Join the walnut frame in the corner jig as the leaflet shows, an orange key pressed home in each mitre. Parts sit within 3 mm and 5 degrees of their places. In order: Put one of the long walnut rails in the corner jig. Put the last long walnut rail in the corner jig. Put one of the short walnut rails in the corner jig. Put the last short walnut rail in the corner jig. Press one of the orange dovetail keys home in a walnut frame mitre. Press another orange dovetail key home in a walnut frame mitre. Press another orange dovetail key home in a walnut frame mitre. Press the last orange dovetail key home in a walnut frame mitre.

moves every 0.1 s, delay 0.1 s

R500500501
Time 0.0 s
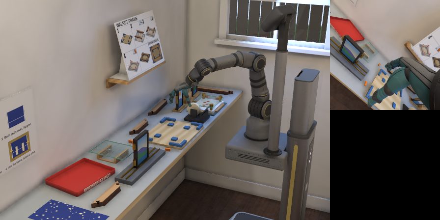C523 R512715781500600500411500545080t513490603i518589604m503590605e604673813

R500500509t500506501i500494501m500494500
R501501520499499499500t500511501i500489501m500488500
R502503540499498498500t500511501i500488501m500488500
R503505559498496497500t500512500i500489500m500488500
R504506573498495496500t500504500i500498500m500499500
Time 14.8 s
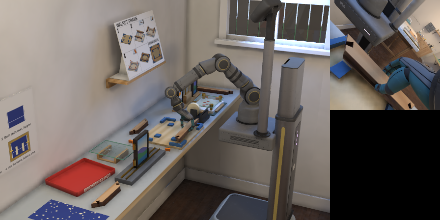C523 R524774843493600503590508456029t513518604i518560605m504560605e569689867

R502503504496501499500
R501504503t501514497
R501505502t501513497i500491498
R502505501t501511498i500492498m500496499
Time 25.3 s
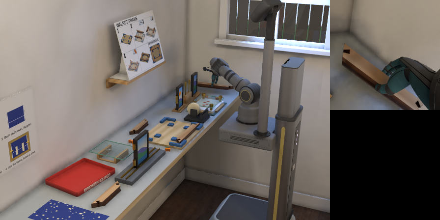C523 R578768999480598508536500593029t512518604i518560605m503561605e577708922

R499415495500489500500
R496416488500488500500t502521494i500486497e515472490
R491421476500487500500t502520495
R485428464500487500500t501519495i500487497
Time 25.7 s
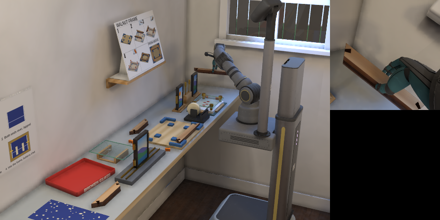C523 R577742999480598505525500597028t513519604i517560605m503560605e582699919

R479440450500486500500t501517496i500489498m501494499
R475454438500486500500t501514497i500491498m500496499
R472470429499485500500t501512497i500493498
R470483424499484500500t501509498i500494499m500497499e511461431
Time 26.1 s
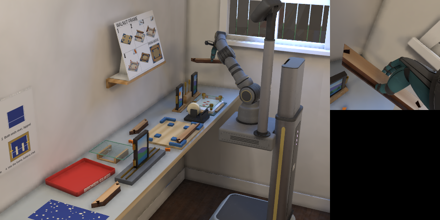C523 R571723999479598503510499599029t512518605i518560605m503561605e583685903

R469493423499484500500t501508499i500495499
R469498423499483499500t501510498i500494499m500496499
R470502425499483499500t501513497i499491498m500495499e528479441
R471504427498483499500t501514497e519489444
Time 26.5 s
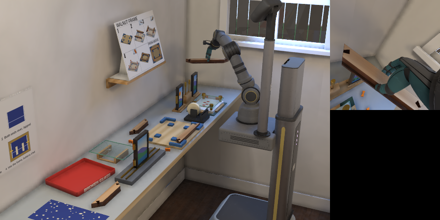C523 R562719988479598500493498600029t512518605i518560605m503561605e590675882

R470504426498483500500e509498443
R469502424499483500500
R468500422499483500500
R468499421500482500500
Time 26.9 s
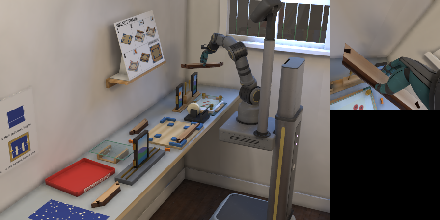C523 R552721964480598496475499597029t512518604i517560605m503561606e591676864

R468498421500482500500
R468498421500481500500t501512497i500492498
R468499420499482500500
R467500421499482500500
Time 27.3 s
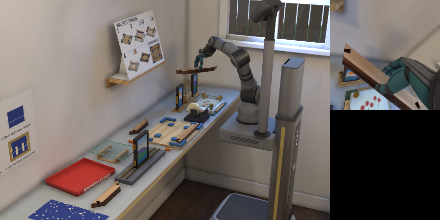C523 R543720940482598493457499590029t512518604i517560605m503560606e594681846

R466503421499482500500t501513497i500492498
R465506423500482500500t501516497i500490498m500494498
R463512424500483501500t501517496e515522467
R461518427500483500500e508526469
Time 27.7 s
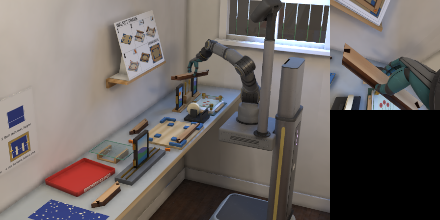C523 R532721915483598489441499580029t512518604i518560605m503560605e599688834

R459526431499484500500t501515497e504525474
R457533436499484500500t501514497i500491498m501495498
R456540442499485500500t501513497i500492498
R455546446500485501500t501512498m500496499
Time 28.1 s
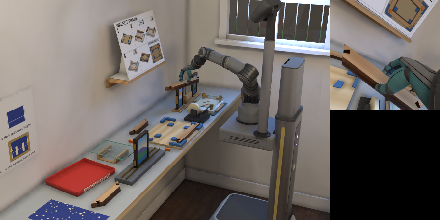C523 R519729894486598486428499569029t512518604i518560605m503560605e600695827

R454552451500486501500i499493498
R454556455500486501500t501513497
R454559459499487501500e477507502
R454560461499488501500
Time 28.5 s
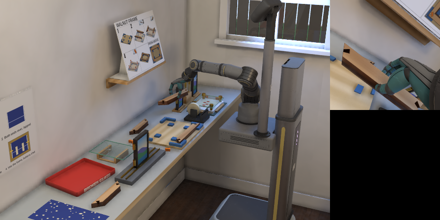C523 R505745878488598484418499557029t512518605i518560605m503560605e596696827

R456559463500490501500t502514497i500491498m500495498
R460558466500491501500t502515497i500490498m501494498
R467550472500493501500
R476540480499495501500
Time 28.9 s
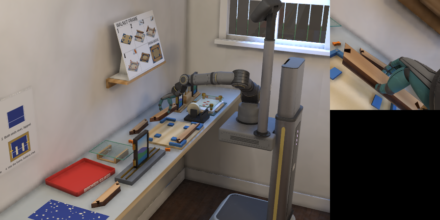C523 R492763866490598483412499547029t513518605i518560605m503560605e587701827

R484528488
R490519493500498501500t501515497m500495499e490511499
R495512497t501514497i499492498
Rt501513497
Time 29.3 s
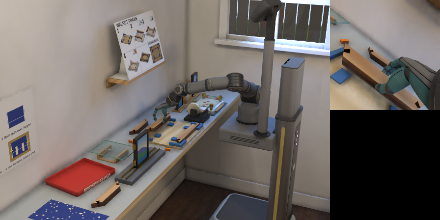C523 R487773862490598482410499544029t513518605i518560605m504560605e583705827

Rm500496499
R500500501t501512498i500493499
hold
hold
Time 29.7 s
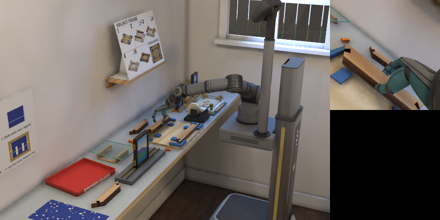C523 R486774861490598482410498543029t513518605i517560605m504560605e583705827

Rt500510498
Rt500509498i500494499m500497499
Rt500508498i500495499
Rt500507498i500496499
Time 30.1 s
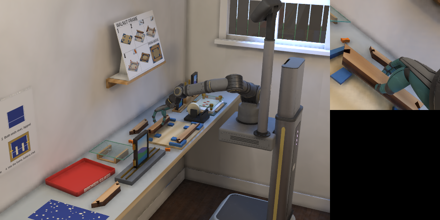C523 R486774861490598482410498543029t512518605i518560606m504560605e583705827

Rt501508499i500495499
Rt501512498i500493499m500496499
Rt501517496i500490497m500495498
Rm500494498
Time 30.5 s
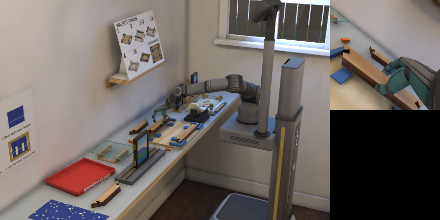C523 R486774861490598482410498543029t512518605i518560606m504560605e583705827

Rt501515497i499491498m500495499
R500499502t502515497m500495499
hold
Rt502514497
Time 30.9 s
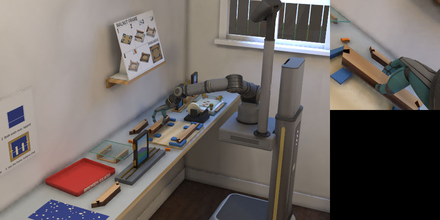C523 R486774861490598482410498543029t512518605i518560605m504561606e583705827

Rt501512497i500492498
Rt501511498i500493499m500496499
Rt501510498
hold
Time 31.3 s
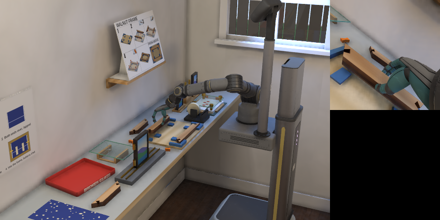C523 R486774862490598482410498543029t513518605i518560606m503560606e582705827

R500500501t501509498i500494498
R500502500500500499500i500494499m500497499
R500504500500501499500t500508499i500495499
R500506500t501511498i499493499m500496499
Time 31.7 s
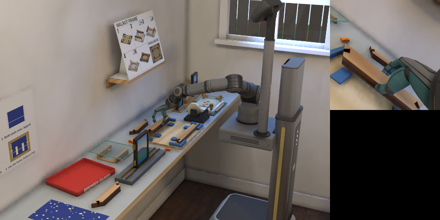C523 R486774861490598482410499544030t513518605i518560606m503561606e582705827

R500507501t501514497i499491498m500495499
R499506501t501513497i499492498
R498504502
R497501503t501511498i500493499m500496499
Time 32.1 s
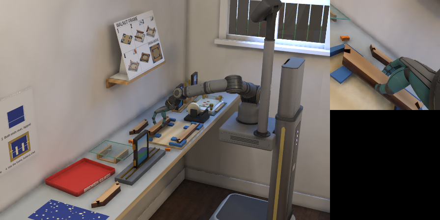C523 R486777861490598483410499544029t513518605i517560605m503560606e582706827

R497501503
R498502502t500510498i500494499
R499504501t500509499m500497499
R500506501t500508499i500495499
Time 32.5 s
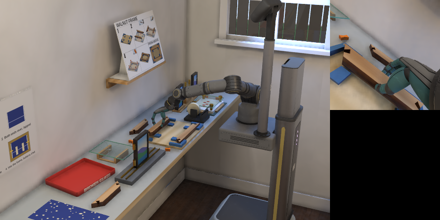C523 R485777862490598483410499544029t512518605i518560606m503560606e581707828

R501506501
R501506501t501507499i500497499m500498499
R500504500t500506499
R500503500t500505499i500497499
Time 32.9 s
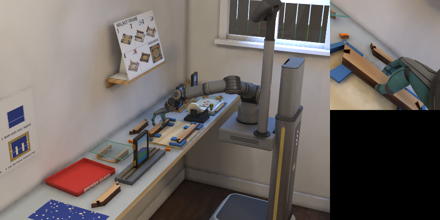C523 R485779862490598482410499544030t512517605i518560605m503561606e580707828

Rt500503500i500498500m500499500
R500500501t500501500i500499500
Rt500499500i500501500m500501500
Rt500499500i500501500m500502500
Rt500498500i500502500m500502500
Rt500497500i500503500m500503500
Rt500494500i500506500m500506500
Rt501496500m500504500
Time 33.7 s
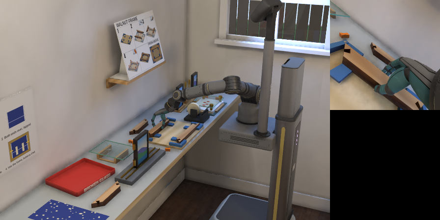C523 R485780862490598483410499544036t512514605i518563606m503564606e580707828

Ri500503500
hold
hold
R499487501
R495476503501499499500e502498500
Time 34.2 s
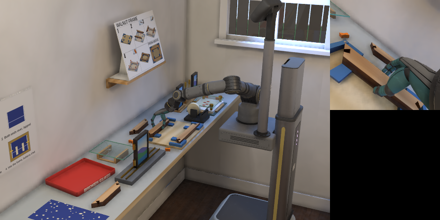C523 R485779862490598483410499544043t513511605i518567606m503567606e580707828

R477468510505498497500e487507506
R457469518509496495500t500498500i500502500m500502500e468519515
R442477524512496494500t500497500i500503500m500503500e453528526
R439487526512495494500e449532535
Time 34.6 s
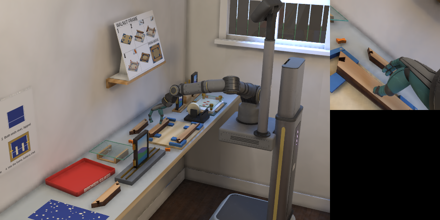C523 R477770865494599488409500542045t513510605i518568606m503568606e573711831

R448497523510496495500
R461503518507497497500
R475506512
R486507507502499500500
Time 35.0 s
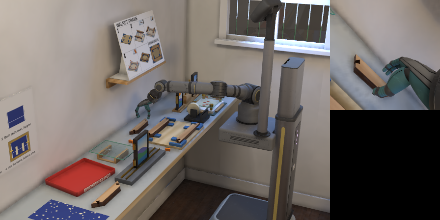C523 R462769872500600499408501538048t513509605i518570606m503570606e561719842

R493505504
hold
hold
hold
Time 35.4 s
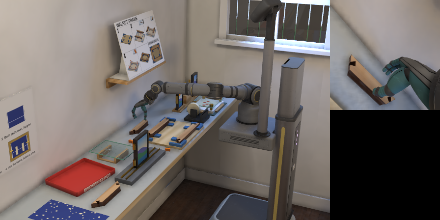C523 R459771873500600500407500538049t513509605i518570606m503570606e559721843

hold
R500500500
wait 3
R500509500
R501518499
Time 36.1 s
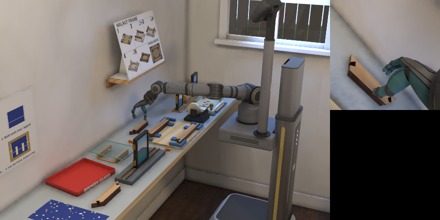C523 R459771873500600500407500538049t513509605i518570606m503570606e559721843

R501527498500501500500
R501530498t500502500i500498500m500497500
R501526499t500508500i500492500m500491500
R501520500t500504500i500494500m500495500
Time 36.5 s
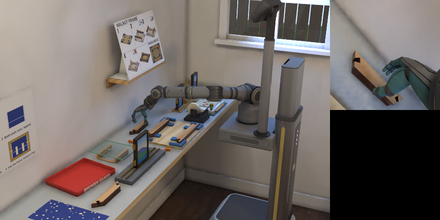C523 R459780872500600500408500538044t513510605i518568606m503567606e559724842

R500511501t500510499i500494499m501496499
Rt500501500i500498500m500497500
Rt500504500i500495500m500495500
Rt500506499i500496500m500498500
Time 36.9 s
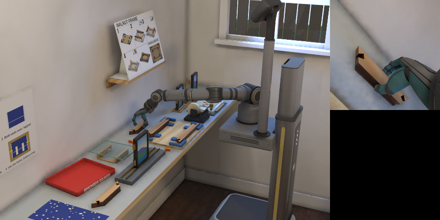C523 R459783872500600500408500538033t513516605i518562605m503562606e559725842

Rt502522494i499487497m500493498
Rt503533487i499480493m501489496
Rt503530489
Rt503528490i500481494
Rt502524492i500483495
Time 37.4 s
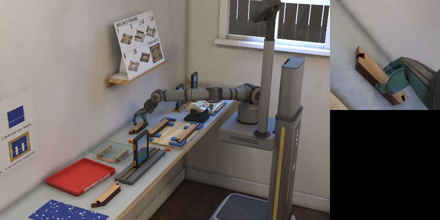C523 R459783872500600500408500538028t513520604i517560605m504561605e559725842

Rt501521494i500486497m500492498
Rt501516496i499489497m500494498
Rt501511498i499492499m499495499
R501498501t500507499i499495499m500497499
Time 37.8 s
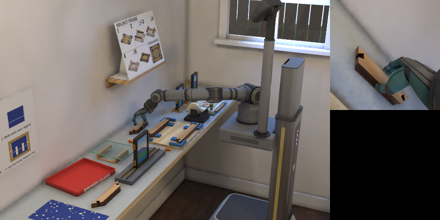C523 R459783872500600500408500538029t513519605i518560605m504561605e559725842

R502487501500502500500t500505499i500496499e502499497
R506475502500506500500
R521466504500518500500t501509498i500495499
R539463507500530500500t501514497i500492499m500495499
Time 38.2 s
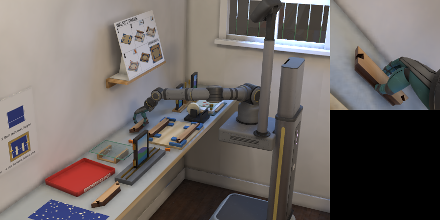C523 R461777873500600500410500544030t513517605i518560605m504560605e560724840

R552469508500540500500t502520495i499489497m500493498
R557477509500545500500t502521495i499487497e530509464
R557486509501547500500t502520495
R556492509501548500500t501518495i500488497
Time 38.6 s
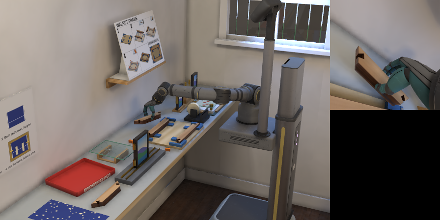C523 R477770875500600500437500578028t513519605i517560605m504560605e569725829

R555495509501548499500t501516496i500489497
R555497510501548499500t501514497i500491498m500494499
R555499510501549499500t501513497m500495499e509516491
R557501510501548499500i500492498e506516493
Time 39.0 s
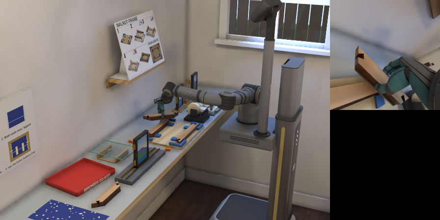C523 R494769878500600500483500599029t513518605i518560605m504560606e574729824

R558502510501546499500t501512497i500493498
R558503510501542498500t501511498
R551505508501534498500i499493499m500496499
R540506507500525498500t501514497i499492498m500495498
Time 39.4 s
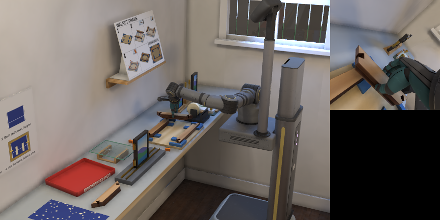C523 R512770880500600501529499596029t513518605i518560605m504560606e577733822

R527507505500516499500t501515496i499491498
R517507504500510499500t501515497
R509505502
Rt501516496i500490498m500494498
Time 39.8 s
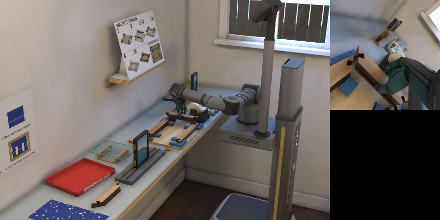C523 R519772881501600501543499590029t513518605i517560605m503560605e579734821

hold
hold
Ri500491498m500495499
Rt501515497
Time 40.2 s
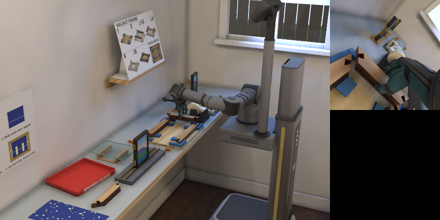C523 R519772881502600501543498590029t513518605i518560605m503560605e579734821

Rt501514497
hold
Rt501513497i499492498
hold
Rt500512498m500495499
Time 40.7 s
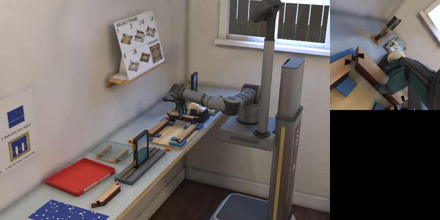C523 R519772881502600501543498590029t513518605i518560605m503560605e579734821

Ri500493499
R500500501
R500503501m500496499
R500505502t500511498
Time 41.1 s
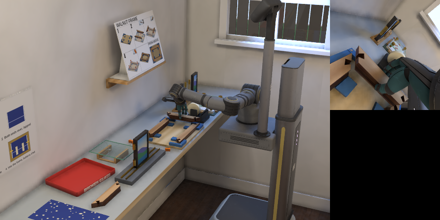C523 R519772881502600501543498590029t513518605i518560605m503560606e579734821

R500507502t500509498i500495499m500497499
R500508502t500507499i500496499
R500507500t500506499m500498499
R499505498
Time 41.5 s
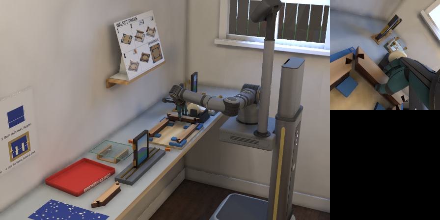C523 R519774882502600501543498590030t513517605i518560605m503560606e579735821

R499503497t500508498m500497499
R498503497t501510498i500494499m500496499
R499504499t501512498i500493499
R500505500t501515497i500491498m500494499
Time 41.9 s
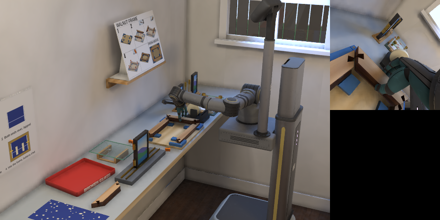C523 R518776881502600501543498590030t513518605i518560605m503560605e579735821

R500507501t501516496i500490497m500494498
R500507501t501515497i500491498
R499507502t501513497i499493498m501495498e499505501
R498506502m501496499e497507502
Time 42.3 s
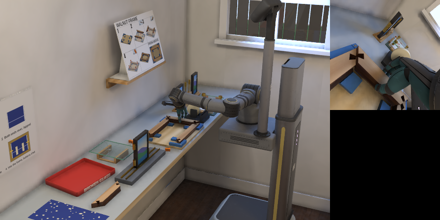C523 R518778880502600501543498590029t513517605i518559605m503559605e579736821

R501505502
R503504500t501515497i500493499
R503503500t502516497i500492499
R501504501t501517496
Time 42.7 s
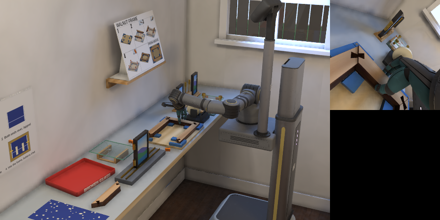C523 R519779880502600501543499590029t513517605i518559605m504559605e579738820

Rt501515496i500492498
R499502501t500511498i500494499m500497499
R499501501t500504500i500498500m500499500
Rt500499500i500501500m500501500
R500500501i500501500m500501500
Rt501498500i500502500m500502500
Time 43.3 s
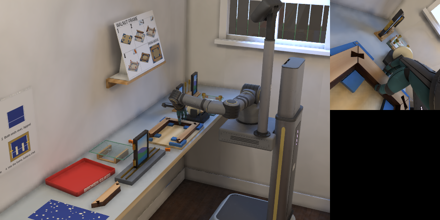C523 R518780880502600501543498590032t513516605i518561606m504561605e579738821

Rt501498500i500502500m500503500
Rt500495500i500506500m500506500
Rt500494500
Rt500496500
Rt500499500
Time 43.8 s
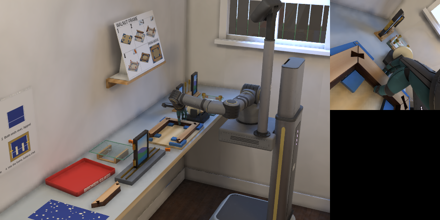C523 R519780880502600501543498590042t513511605i518566606m504566605e579738820

Rt500501500
R500498501
R500491501
R502480500
R509465497
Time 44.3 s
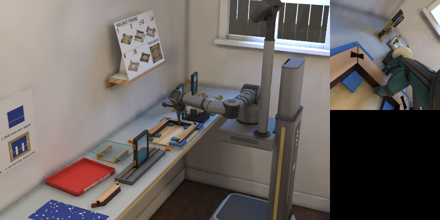C523 R519778880502600501543499590043t513511605i518567606m504567605e579737820

R518453493t500498500i500503500m500503500
R529449487t500497500e523483488
R537451483
R538461483
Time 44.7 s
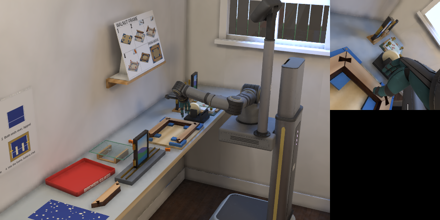C523 R526763877501600501543499590047t513509605i518569606m504570605e585731817

R533472486
R522484491
hold
hold
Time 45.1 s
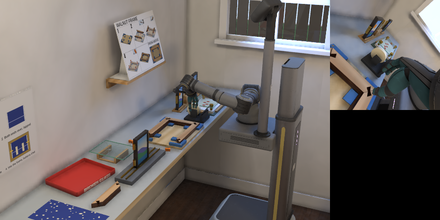C523 R534756873501600501543499590048t513509605i518569606m504570605e593729814

hold
hold
hold
B500504500
B499512500
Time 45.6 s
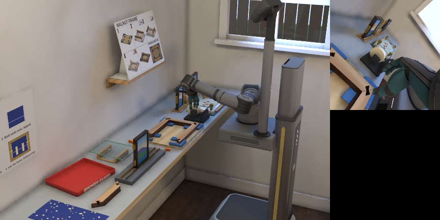C523 R534756873502600501543499590048t513509605i518569606m504570605e593729814

B498522500
B497531500
B496539500
B496547500
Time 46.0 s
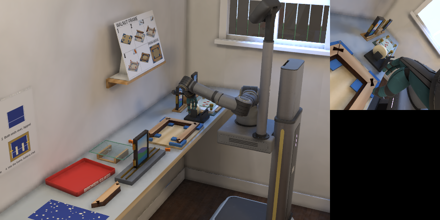C523 R530756862502600501543499590048t513509605i518569606m504570605e588729803

B495554500
B495560501
B494565501
B494569500
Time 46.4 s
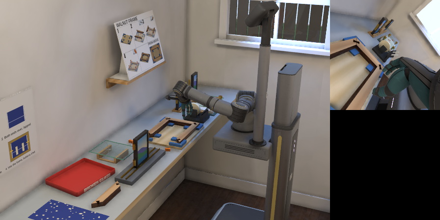C523 R521756839502600501543499590048t513509605i518569606m504570605e579729780

B493571500
B493573500
B493574500
B494573500
